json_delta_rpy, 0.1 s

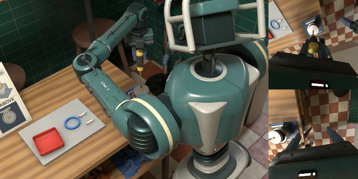R 447 -299 194, 28 3 -96, 8 -100 0, 90. L 436 -91 316, 1 -1 -100, -58 -81 0, 29. Base. Camera -403 612 1172, 57 -45 -69, -66 -75 -5

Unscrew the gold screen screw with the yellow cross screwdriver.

{"left": {"position": {"x": 0.0, "y": -0.2, "z": -2.3}, "grip": 0.00}}
